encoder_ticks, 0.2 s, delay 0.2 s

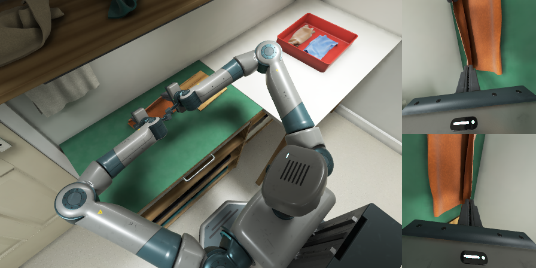R joints 114 25 -115 109 49 -68 9, 764 -90 64, 81 0 -59, 59 0 81, 3. L joints 104 29 -101 112 44 -77 1, 749 93 60, 81 -1 -59, -59 1 -81, 2. Torso joints 457. Base. Camera 101 275 903, 38 -36 -85, -68 -74 0
3343,2331,744,3283,2601,1273,2147,3,3228,2378,898,3319,2554,1169,2062,2,457,0,0,2048

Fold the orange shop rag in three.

3335,2337,741,3332,2568,1241,2188,6,3224,2385,889,3363,2535,1147,2095,3,457,0,0,2048
